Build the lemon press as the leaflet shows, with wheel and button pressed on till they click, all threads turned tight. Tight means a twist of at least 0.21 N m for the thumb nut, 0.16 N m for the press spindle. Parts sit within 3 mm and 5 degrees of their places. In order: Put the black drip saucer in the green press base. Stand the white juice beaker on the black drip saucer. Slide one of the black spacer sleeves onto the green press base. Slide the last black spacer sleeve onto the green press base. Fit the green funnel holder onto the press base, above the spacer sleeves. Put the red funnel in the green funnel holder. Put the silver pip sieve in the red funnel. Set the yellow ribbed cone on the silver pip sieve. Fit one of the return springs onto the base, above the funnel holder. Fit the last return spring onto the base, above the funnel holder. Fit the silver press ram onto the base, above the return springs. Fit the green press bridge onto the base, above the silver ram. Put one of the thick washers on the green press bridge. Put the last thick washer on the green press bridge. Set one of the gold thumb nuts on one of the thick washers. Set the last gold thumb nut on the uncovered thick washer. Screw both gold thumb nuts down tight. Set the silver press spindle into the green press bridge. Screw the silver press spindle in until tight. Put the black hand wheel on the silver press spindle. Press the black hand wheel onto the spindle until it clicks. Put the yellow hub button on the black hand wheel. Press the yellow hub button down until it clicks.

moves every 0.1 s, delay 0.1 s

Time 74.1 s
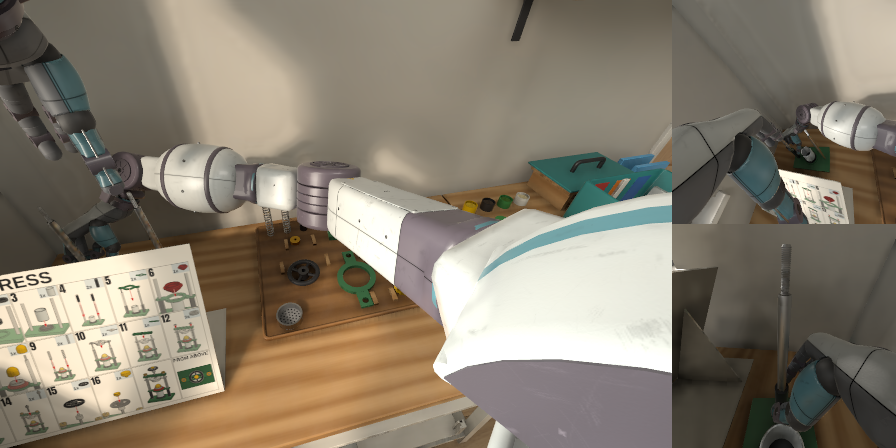C542 R358637363503588452400501497022t522529653i522588655m509555588e492584364 L420548331501600500578499438119t522514652i530370654m506370654e369511225 E448542

Rm500500503
hold
Rm500500502
Rm500499502
R500499501 L501501499
R500494505 L506505495
R499487510 L513510490
R499480516 L519514485e501496499
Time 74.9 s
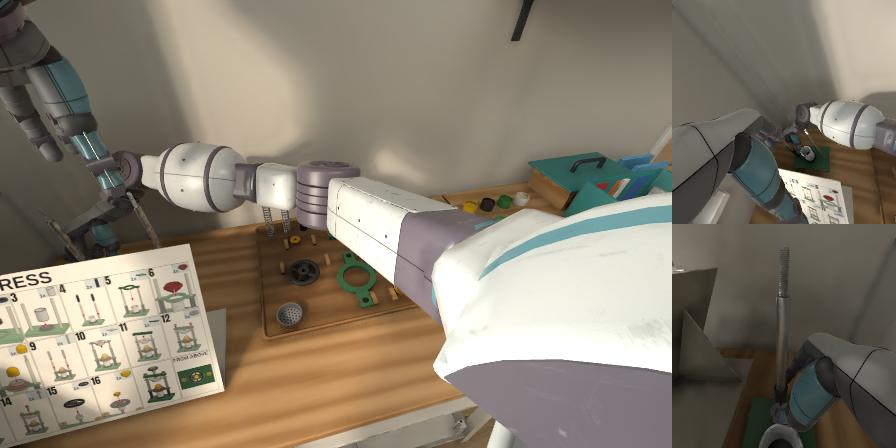C542 R358636364503588452400501497022t521529653i522587655m509554593e491584364 L421549330501600500578499438119t522514652i530370654m506370654e369511224 E448542

R501476519500501500500 L523517482e505484498
R512474521500504500500e515485512 L528519479e504486499
R526475521500509500500e536488520 L530521477500500500500e503497504
R539476524499515500500e557490524 L529520478e504496506
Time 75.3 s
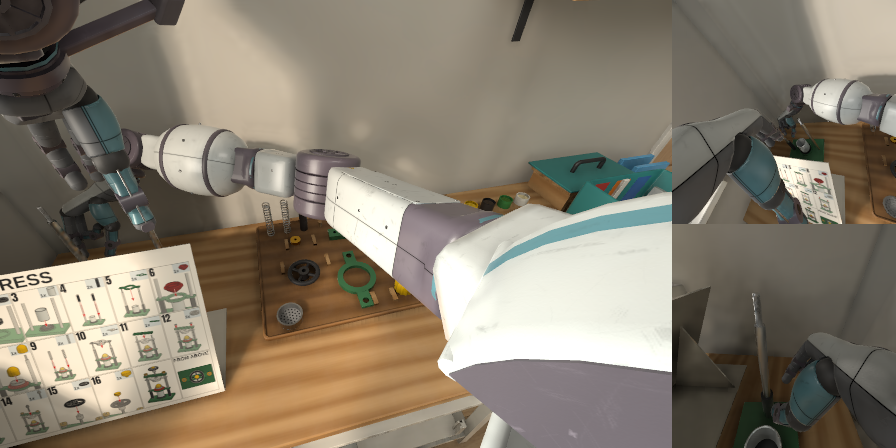C542 R360626371501588452400501499022t521529653i522587655m509554593e493578367 L431556323500600500578500438119t522514652i530370654m506370654e370507224 E448542

R546474525498519501500t500498500i500502500e568489524 L525517482e507483503
R548477523498520501500e570488520 L520514485499500500500e507484503
R546481519498521500500 L515511488e505494505
R542484518498521500500 L507506493e503499504
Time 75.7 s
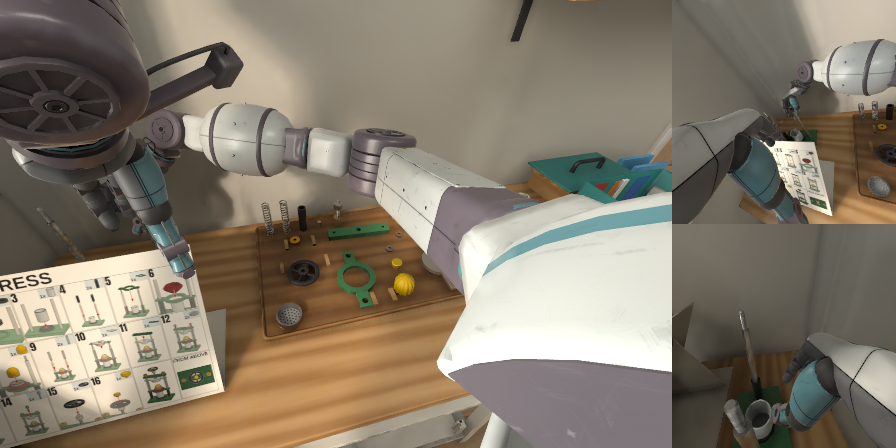C542 R377616382488587453403501526024t521528653i522589655m509554593e519573376 L441564314500600500579501438119t522514652i530370654m506370654e372503225 E448542

R540486518498521501500 Le501501502
R539488517498521501500
R540490516498521501500
R540492516499521501500
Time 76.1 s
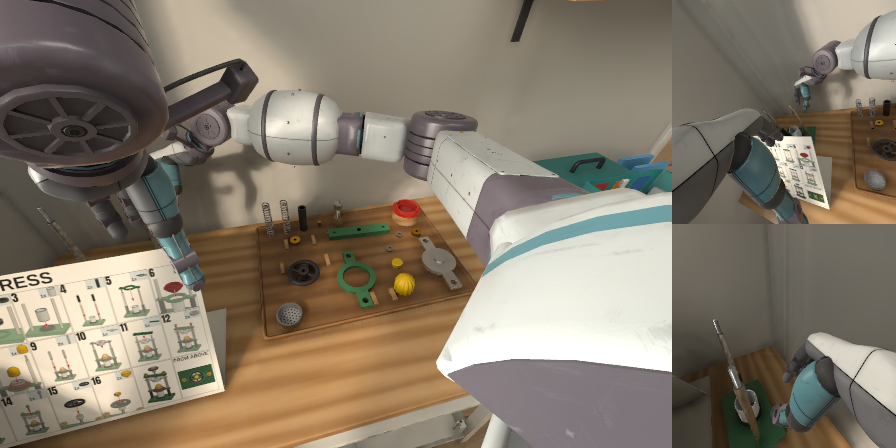C542 R395609390472586457417500555024t521527653i522589655m509554593e545567380 L443566313500600500579500438119t522514652i530370654m506370654e373504226 E448542

R540492516499521501500
R540494515499521501500
R540496515499521501500
R541498516499521501500
